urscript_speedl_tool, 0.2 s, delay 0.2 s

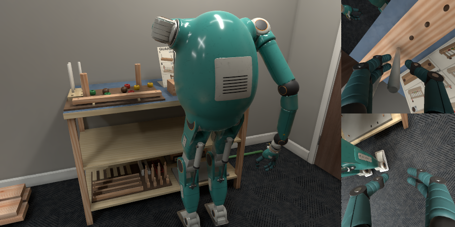R 541 824 1184, -22 94 25, 98 21 6, 39, tips 0 -29 145, 12 28 147, -12 28 147. L 257 247 1551, 4 100 -1, -88 4 47, 29, tips 0 24 146, 12 -23 147, -12 -22 147. Base. Camera 1237, 0 37 93, 100 1 0

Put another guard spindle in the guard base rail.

speedl(in_tool([0.000, 0.000, 0.000, 0.00, 0.00, 0.00]), a=5) # right
rq_move(175) # right
set_thumb([0.000, 0.000, 0.000]) # right
set_index([0.000, 0.000, 0.000]) # right
set_middle([0.000, 0.000, 0.000]) # right
speedl(in_tool([-0.002, -0.007, -0.163, 0.00, 0.00, 0.00]), a=5) # left
rq_move(195) # left
set_thumb([0.000, 0.000, 0.000]) # left
set_index([0.000, 0.000, 0.000]) # left
set_middle([0.000, 0.000, 0.000]) # left
set_base([0.000, 0.000, 0.00])
